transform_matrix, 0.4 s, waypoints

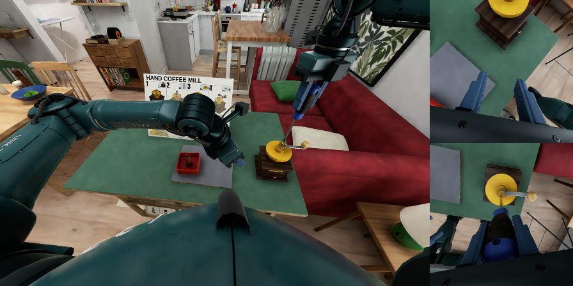R 467 -205 1178, -4 0 -100, 37 -93 -1, 32. L 364 -35 1055, 23 -45 -86, -89 -46 0, 40. Base. Head 5 48. Camera 108 7 1395, 67 6 -74, 9 -100 0
right matrix: 0.930 0.367 -0.036 0.467 0.367 -0.930 -0.001 -0.205 -0.034 -0.012 -0.999 1.178; gripper: 0.032
left matrix: 0.401 -0.886 0.233 0.364 -0.764 -0.464 -0.448 -0.035 0.505 0.002 -0.863 1.055; gripper: 0.040
base: 0.000 0.000 0.000
head: 0.086 0.839

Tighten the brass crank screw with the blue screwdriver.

right matrix: 0.930 0.365 -0.035 0.467 0.366 -0.931 0.001 -0.206 -0.032 -0.014 -0.999 1.173; gripper: 0.000
left matrix: 0.401 -0.886 0.233 0.363 -0.764 -0.464 -0.448 -0.036 0.505 0.002 -0.863 1.055
